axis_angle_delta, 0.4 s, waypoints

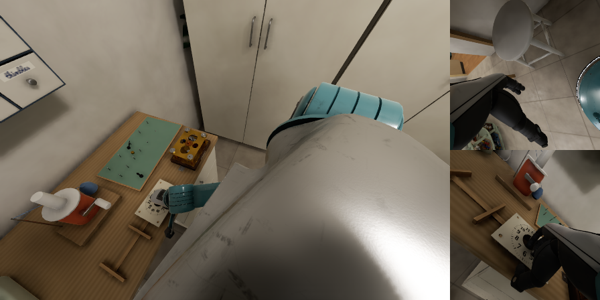R 363 -59 767, 0 0 -100, 99 17 0, 28, tips 16 17 106, 16 76 108, 6 44 74. L 103 306 611, -63 -10 -77, -52 -68 51, 96, tips 15 12 123, 21 -106 124, 4 -106 125. Base. Camera 103 -59 1364, 31 -46 -83, -83 -56 0

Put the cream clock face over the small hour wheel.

right position: 0.0 0.0 0.1; rotation: -0.51 -0.49 0.71 0.3; gripper: 2.1; thumb: 0.1 0.5 0.0; index: 0.1 -0.5 0.0; middle: 0.0 0.0 0.0
base: 0.0 0.0 0.0
